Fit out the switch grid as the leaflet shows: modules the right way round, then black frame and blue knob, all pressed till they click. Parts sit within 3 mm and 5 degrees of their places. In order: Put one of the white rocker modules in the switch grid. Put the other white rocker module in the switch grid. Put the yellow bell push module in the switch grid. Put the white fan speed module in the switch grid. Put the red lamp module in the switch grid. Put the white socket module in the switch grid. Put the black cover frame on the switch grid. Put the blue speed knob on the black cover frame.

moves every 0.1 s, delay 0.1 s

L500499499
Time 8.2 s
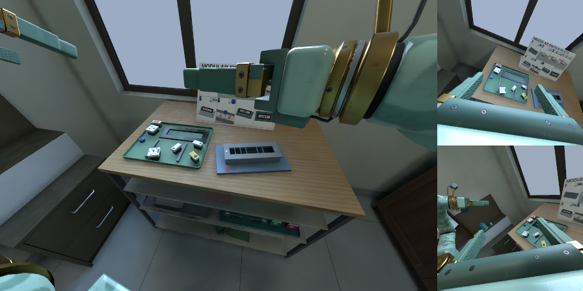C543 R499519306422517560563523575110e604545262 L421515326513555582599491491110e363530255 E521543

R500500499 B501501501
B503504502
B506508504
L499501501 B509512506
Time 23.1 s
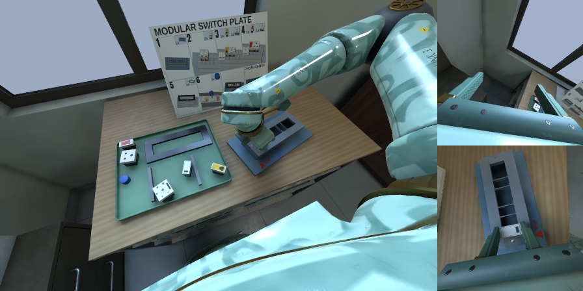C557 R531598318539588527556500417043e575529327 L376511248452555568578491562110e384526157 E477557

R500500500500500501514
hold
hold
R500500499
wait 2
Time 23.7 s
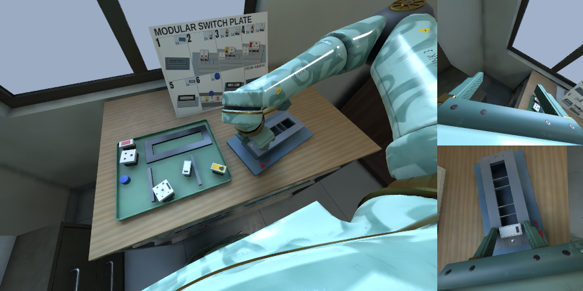C557 R531599318539588527556500417057e575529327 L376511248452555568578491562110e384526157 E477557

R497490498
R493480495499498501500
R483476490495492507500
R474480487490485513500
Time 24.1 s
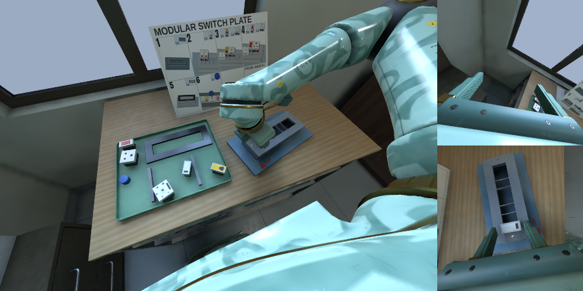C557 R529593317537589526558500419057e574526327 L376511248452555568578491562110e384526157 E477557

R473487488487478517500
R475494489486472519500
R477499490488468519500
R478500490491465517500
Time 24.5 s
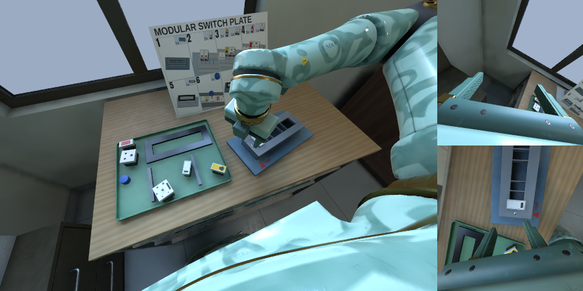C557 R518588312506599516582504443057e582528325 L376511248452555568578491562110e384526157 E477557

R479500490494463515500
R480500490497463513500
R480500491501463512500
R480499491504463510500e503502499
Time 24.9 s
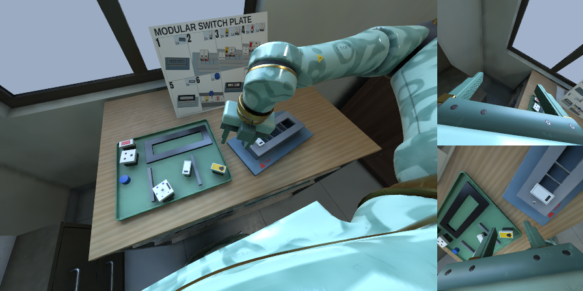C557 R510588308483598506597518485057e589534322 L376511248452555568578491562110e384526157 E477557

R481499491507462508500e495499501
R481500492509462506500e492498504
R481500492511463506500e491498505
R481500492512464506500
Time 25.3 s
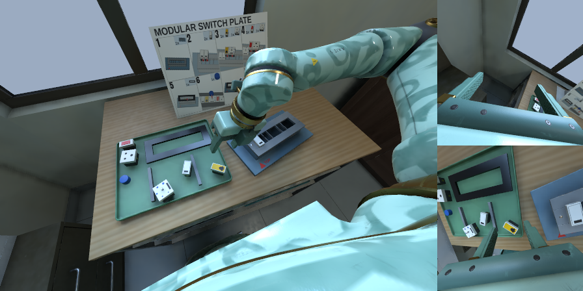C557 R500589304469595501584527546057e588534323 L376511248452555568578491562110e384526157 E477557

R481499491514464507500
R481499491515465508500
R481499492516465508500
R479500492516466507500
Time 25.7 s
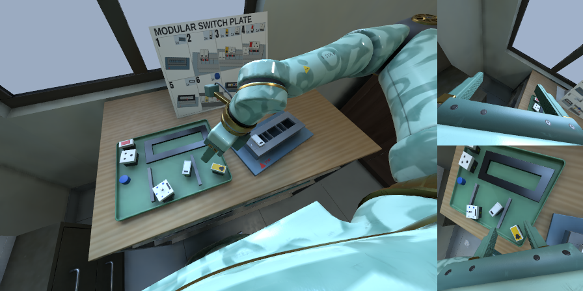C557 R492588301458591501546520587057e583533325 L376511248452555568578491562110e384526157 E477557

R474502490515469505500e476496507
R471505489514474504500e468496508
R476509491509484502500
R484512495503494501500
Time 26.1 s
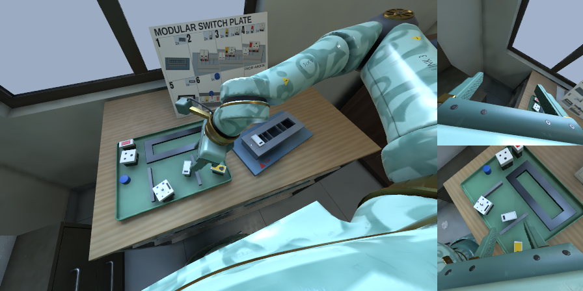C557 R481590297452588501504501600057e573532328 L376511248452555568578491562110e384526157 E477557

R492508498
hold
hold
hold
hold
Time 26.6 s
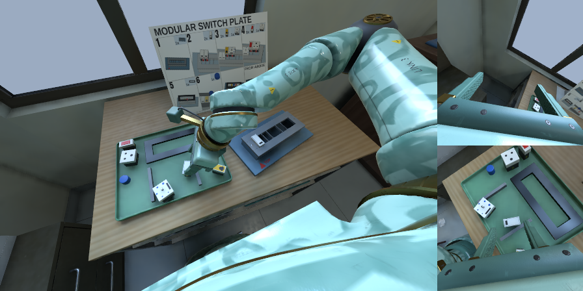C557 R478593296451587501502500600057e568534329 L376511248452555568578491562110e384526157 E477557

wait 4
R498509501
R496518502500501500500
R493522501500502500500
R491520500
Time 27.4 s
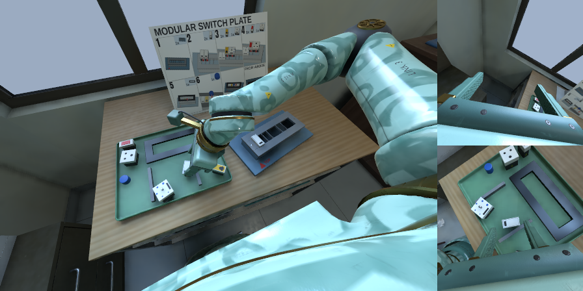C557 R477597296452588501503500600057e567537329 L376511248452555568578491562110e384526157 E477557

R492516500500501500500
R494511500
R497506500
hold
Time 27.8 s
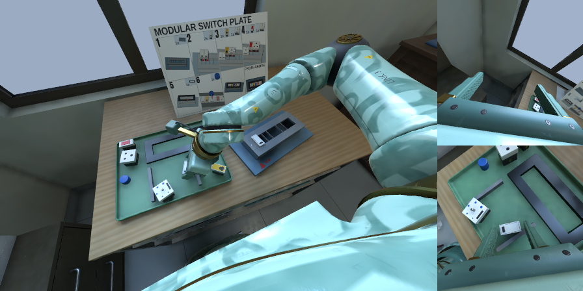C557 R474604297452588502504500600057e563542329 L376511248452555568578491562110e384526157 E477557

hold
R500499500500500500460
R500500500500500500460
R500500500500500500460
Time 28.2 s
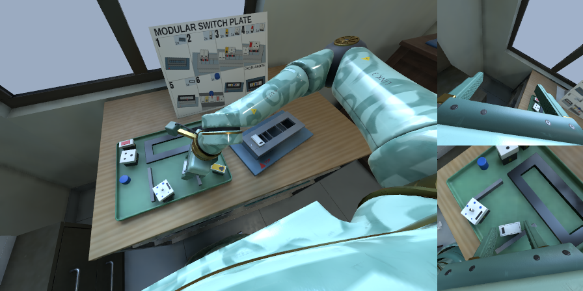C557 R474605297452588502505500600055e563543329 L376511248452555568578491562110e384526157 E477557

R500500499500500500490
R500500499500500500490
R500500499500500500490
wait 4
R501489499
R501477499
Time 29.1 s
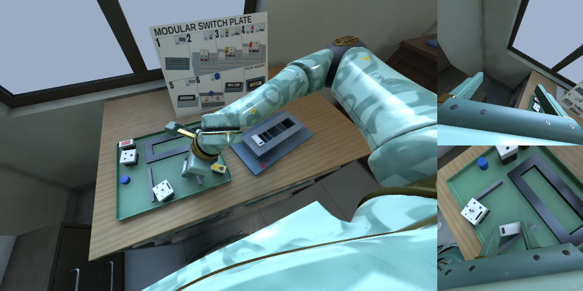C557 R474605297452588502505500600043e563543329 L376511248452555568578491562110e384526157 E477557

R502463500e502473500
R506457502501499500500e509468499
R519460507502496500500
R533468512502493499500
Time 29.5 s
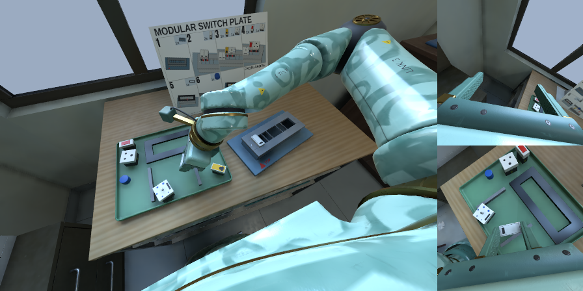C557 R475591297452587503504500600043e565533329 L376511248452555568578491562110e384526157 E477557

R543482516501488499500
R547494518500483498500
R550499520499480498500
R551500520498480498500
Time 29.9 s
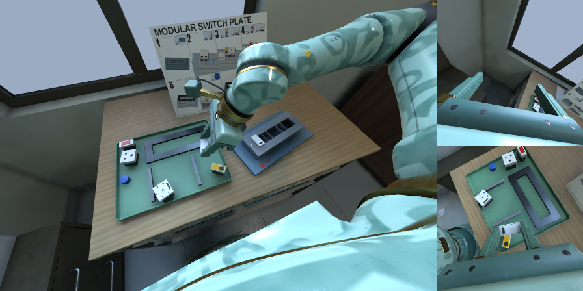C557 R488582302452588498491497600043e587528323 L376511248452555568578491562110e384526157 E477557

R550501519497480498500
R549501519497480499500
R550500520498481500500
R551501520499483501500
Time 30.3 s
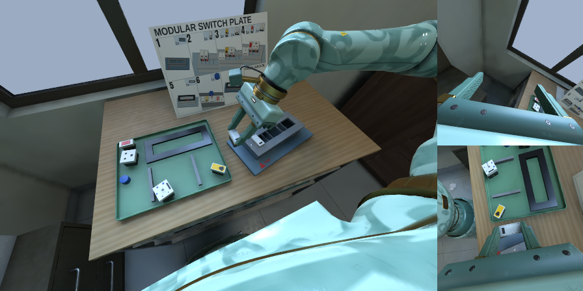C557 R509582311457588482463500593043e607531311 L376511248452555568578491562110e384526157 E477557

R547507518500489501500
R540513515501494501500
R524516509501497500500
R510517504
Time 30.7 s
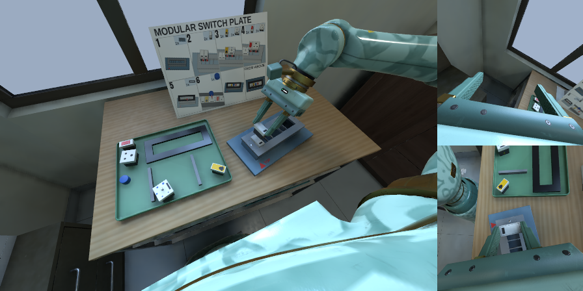C557 R530584319459587473445500584043e618534300 L376511248452555568578491562110e384526157 E477557

R503511501
R501504500
hold
hold
